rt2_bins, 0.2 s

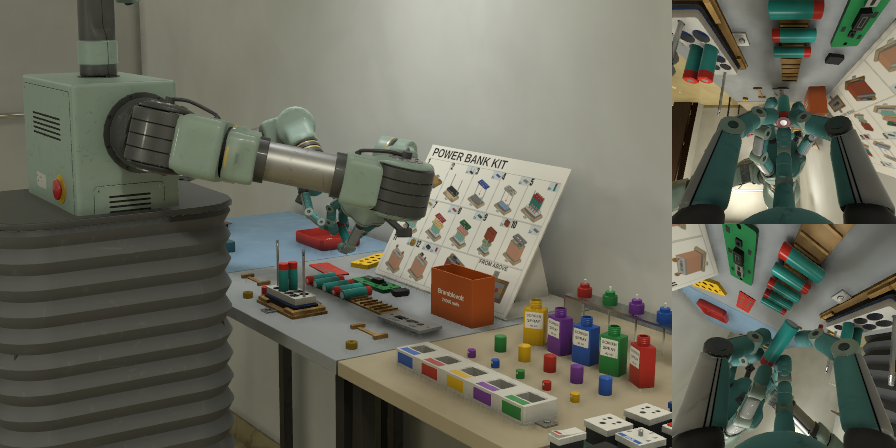R 496 -5 126, -1 71 -71, -100 -1 0, 31, tips 0 -26 148, 19 12 146, -19 12 146. L 502 27 150, 0 -71 -71, 86 36 -35, 14, tips 0 15 147, 14 -8 147, -13 -7 147. Base. Camera -588 -1786 577, 50 84 -20, 86 -51 -1

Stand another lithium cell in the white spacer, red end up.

0 128 127 129 128 128 128 197 128 128 128 128 128 128 128 128 128 128 128 128 128 128 128 255 128 128 128 128 128 128 128 128 128 128 128 128
